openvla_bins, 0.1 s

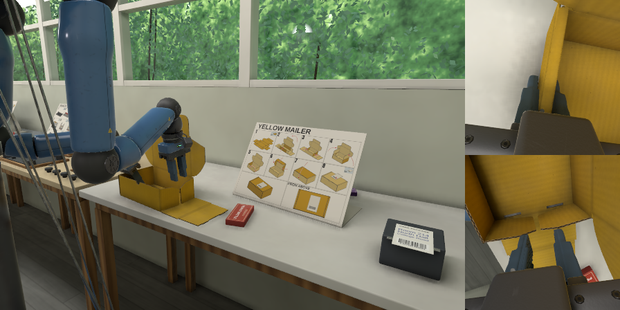R -182 68 995, 8 94 34, 61 -31 73, 30. L -371 109 1162, 30 76 57, 78 15 -60, 13. Base. Camera 405, 1 -97 -23

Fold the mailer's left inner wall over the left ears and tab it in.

126 130 124 128 141 133 0 131 128 131 128 138 130 12 128 128 128
